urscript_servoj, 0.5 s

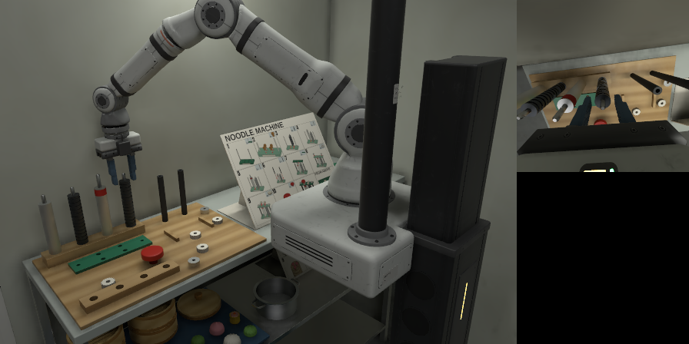R joints -32 48 80 -1 53 35, 603 334 184, 0 -1 -100, -4 -100 1, 42. Torso joints 589. Base. Camera -465 773 594, 70 -62 -35, -67 -74 -3
servoj([-0.5553, 0.8306, 1.3889, -0.0109, 0.9287, 0.6024])
rq_move(158)
set_torso([0.589])
set_base([0.000, 0.000, 0.0000])

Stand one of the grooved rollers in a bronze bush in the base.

servoj([-0.5553, 0.8651, 1.3937, -0.0114, 0.8891, 0.6029])
set_base([0.000, 0.000, -0.0007])
